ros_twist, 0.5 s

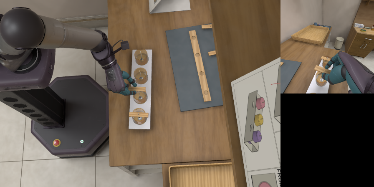R 463 -120 936, 51 -5 -86, -9 -100 0, 6, tips 16 32 125, 16 61 126, 7 44 67, -10 42 60, -21 41 54. Base. Camera 557 -516 2010, -6 33 -94, 100 -5 -8

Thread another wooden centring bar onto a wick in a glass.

twist: {linear: {x: 0.013, y: 0.000, z: -0.050}, angular: {x: 0.00, y: 0.00, z: -0.02}}
gripper: {position: 0.000}
thumb: {thumb_x: 0.000, thumb_y: 0.000, thumb_z: 0.000}
index: {index_x: 0.000, index_y: 0.000, index_z: 0.000}
middle: {middle_x: 0.000, middle_y: 0.000, middle_z: 0.000}
ring: {ring_x: 0.000, ring_y: 0.000, ring_z: 0.000}
little: {little_x: 0.000, little_y: 0.000, little_z: 0.000}
cmd_vel: {linear: {x: 0.000, y: 0.000}, angular: {z: 0.000}}
